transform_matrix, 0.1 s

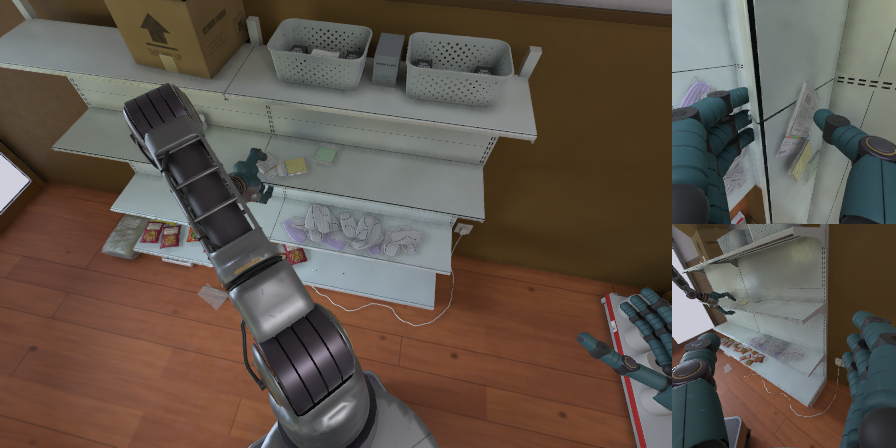R 747 -63 186, 4 100 -7, 98 -5 -17, 202, tips 0 -119 232, 37 116 235, 0 116 235, -37 116 235. L 238 1027 -6, 55 59 -59, 40 43 81, 95, tips 0 63 232, 37 -60 234, 0 -60 234, -37 -60 234. Camera 12 65 1024, 29 48 -83, 86 -51 0
right matrix: 0.172 0.984 0.038 0.747 0.065 -0.050 0.997 -0.063 0.983 -0.169 -0.073 0.186; gripper: 0.202; thumb: 0.000 -0.119 0.232; index: 0.037 0.116 0.235; middle: 0.000 0.116 0.235; ring: -0.037 0.116 0.235
left matrix: -0.729 0.403 0.553 0.238 0.684 0.427 0.591 1.027 0.002 0.809 -0.587 -0.006; gripper: 0.095; thumb: 0.000 0.063 0.232; index: 0.037 -0.060 0.234; middle: 0.000 -0.060 0.234; ring: -0.037 -0.060 0.234

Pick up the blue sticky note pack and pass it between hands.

right matrix: 0.171 0.985 0.038 0.747 0.063 -0.049 0.997 -0.062 0.983 -0.168 -0.071 0.186
left matrix: -0.732 0.402 0.550 0.240 0.682 0.426 0.595 1.029 0.005 0.811 -0.586 -0.005; thumb: 0.000 0.063 0.233
